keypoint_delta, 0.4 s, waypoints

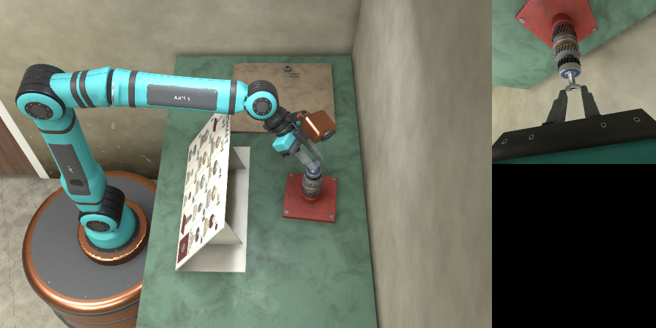R 140 1199 809, 62 69 -37, 51 0 86, 27. Base. Camera 1399, -3 83 56, 100 4 0

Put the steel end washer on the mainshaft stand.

R499510500514499524487499478 B499500500
